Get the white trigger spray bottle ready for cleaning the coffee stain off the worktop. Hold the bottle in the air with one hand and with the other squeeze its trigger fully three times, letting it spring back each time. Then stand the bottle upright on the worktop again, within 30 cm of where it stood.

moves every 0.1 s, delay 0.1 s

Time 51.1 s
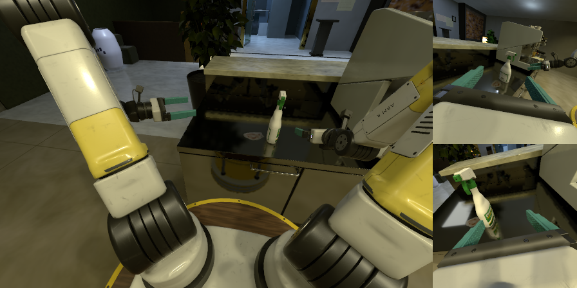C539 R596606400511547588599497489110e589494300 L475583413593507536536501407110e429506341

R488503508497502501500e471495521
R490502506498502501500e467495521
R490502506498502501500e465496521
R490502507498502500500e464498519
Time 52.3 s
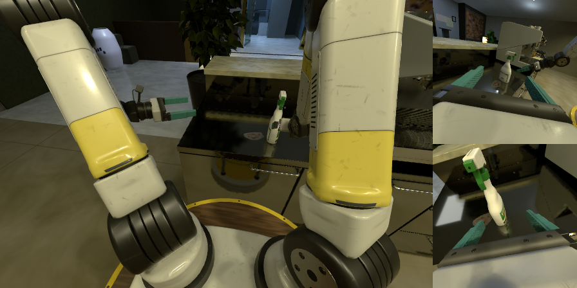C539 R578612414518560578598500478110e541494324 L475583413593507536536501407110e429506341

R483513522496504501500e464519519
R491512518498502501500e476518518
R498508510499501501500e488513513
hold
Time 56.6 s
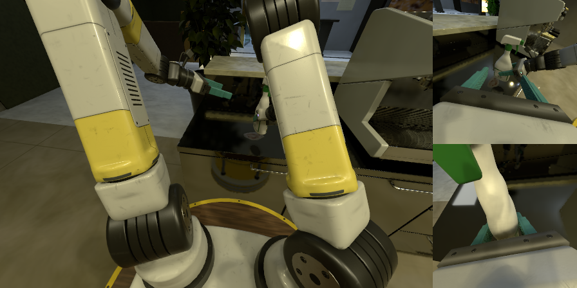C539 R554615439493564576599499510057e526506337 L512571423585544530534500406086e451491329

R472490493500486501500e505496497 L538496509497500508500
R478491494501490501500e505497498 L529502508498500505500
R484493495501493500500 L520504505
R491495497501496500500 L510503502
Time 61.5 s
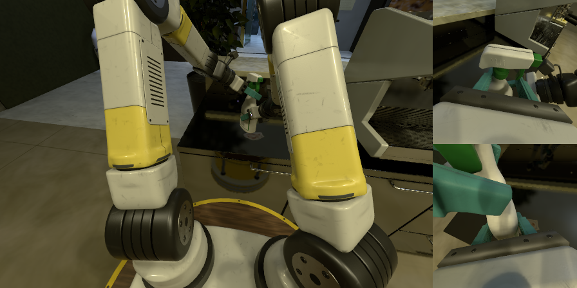C539 R539611436474564572594500534057e528503334 L544581434579555528533501405067e463497344

hold
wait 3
L501499499500500500460
L501499499500500500460
L500499498500499500460
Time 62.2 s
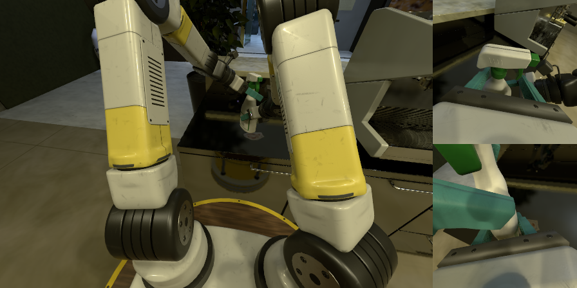C539 R539611436474564572594500534057e528503334 L544581433579556527532500405078e463498344

hold
L500499499500500500460
L501500497499501499490
L502500496499501499490
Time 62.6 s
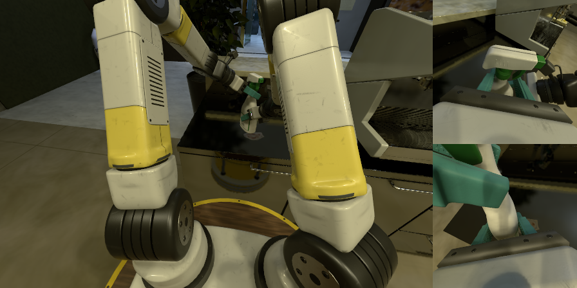C539 R539611436474565572594500534057e528503334 L544581434578555528533501406047e463498344

L501499496498500500490
L501499496498500500490
L502499496498501499490
L501500496498501499490
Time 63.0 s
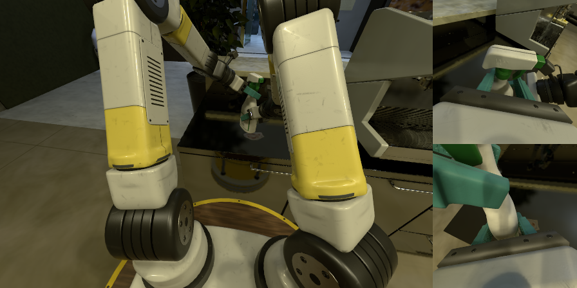C539 R539611436474564572594500534057e528503334 L544581434578555528533501406047e463497343

L501500496498501500490
L502499496498500500490
hold
hold
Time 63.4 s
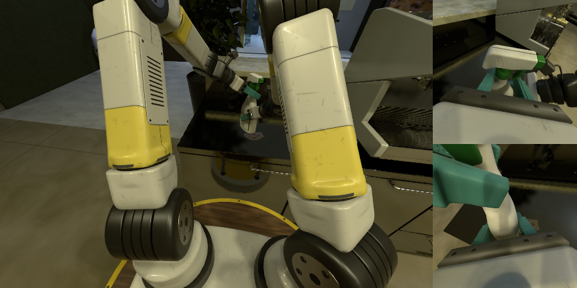C539 R539611436473564572594500534057e528503334 L544581434578555529533502406047e463497343

L501500496
hold
hold
L501499496498501499531
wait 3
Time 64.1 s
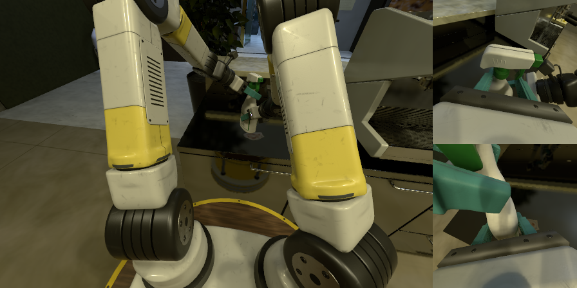C539 R539611436474564572594500534057e528503334 L544581434579555528533501406065e463498344

hold
hold
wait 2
L501500499500500500460
L501500499500500500460
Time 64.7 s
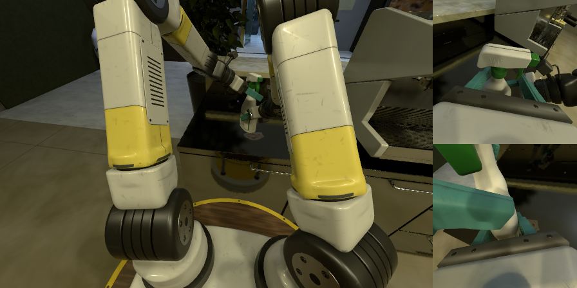C539 R539611436474564572594500534057e528503334 L544581433579555527533500405078e463498344

L500499498500500500460
hold
hold
L501499498499500500460
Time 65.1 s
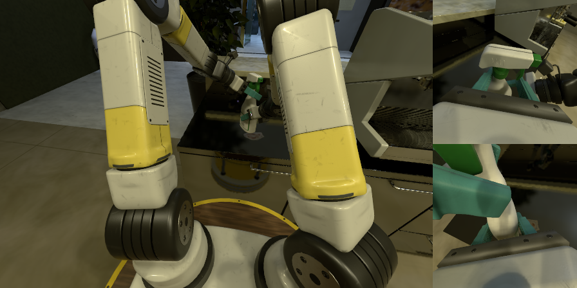C539 R539611436473564572594500535057e528503334 L544581434579555528533501405050e463498344

L502499497498500500490
L501499497498500500490
L501499496498500500490
hold
hold
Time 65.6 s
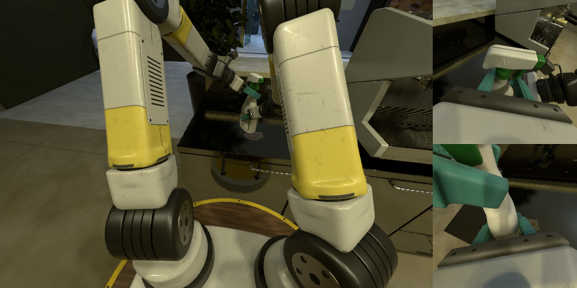C539 R539611436473565572594501535057e529503334 L544581434578555528533502405046e463498344

L502499496497500499500
hold
hold
L501499496497500500539
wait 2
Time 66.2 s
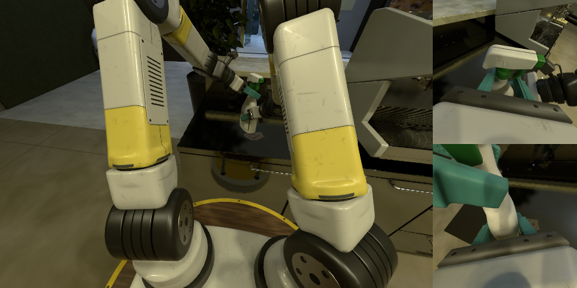C539 R539611436473565571594501535057e529503334 L544581434578555528533502406046e463498344

hold
hold
hold
L499499498
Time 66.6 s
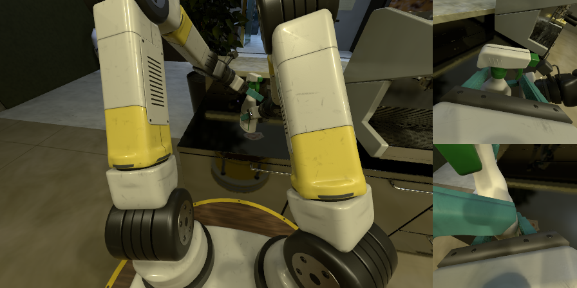C539 R539611436474564572594500534057e528503334 L544581433579556527533500405085e463497343

L491493495
L480485491
L469478488
R502498499 L462475485
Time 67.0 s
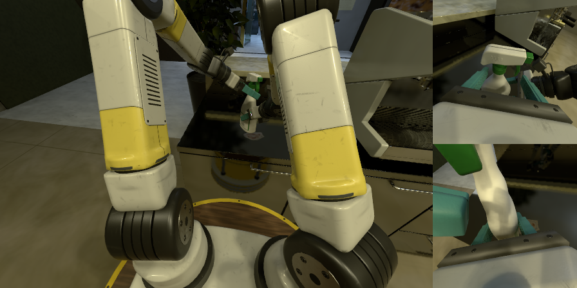C539 R539611436474564572594500534057e528503334 L538577431579556527533499406085e462496340

R509500500501501500500 L459475484
R518503502501503500500 L457479484
R528505504500505500500 L460483485
R534507505500507500500 L464487486
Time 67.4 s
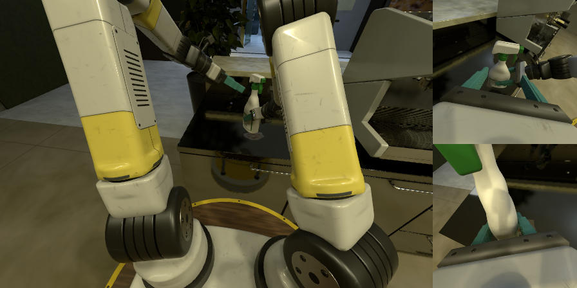C539 R544613438476564573595500532057e529504336 L520567425578556527533499406085e456490329

R540509506501508500500 L472491488
R544511507501508500500 L479495491
R546512507500508500500e510518521 L489497495
R544513506501509500500
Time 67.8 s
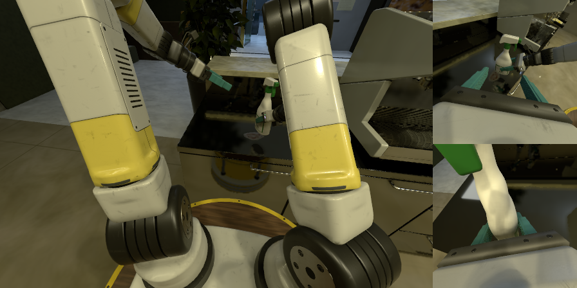C539 R562619441484564575598500520057e534509342 L508564421579556527533499406085e454488323

R535518505501507500500
R526523503501505500500
R514523501
R505519499
